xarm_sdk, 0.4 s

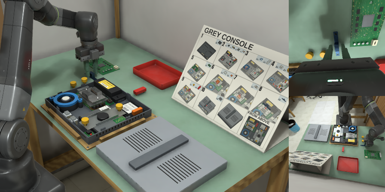R 570 213 19, 0 0 -100, 99 -13 0, 28. Base. Camera -286 -892 734, 63 58 -52, 68 -73 0
arm.set_servo_cartesian([569.9, 213.2, 19.5, -180.0, 0.0, 82.4])
arm.set_gripper_position(214)
base.move(0.0, 0.0, 0.0)

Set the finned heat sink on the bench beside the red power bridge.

arm.set_servo_cartesian([568.6, 211.4, 67.7, -179.9, 0.0, 82.3])
base.move(-0.1, -0.1, 0.0)
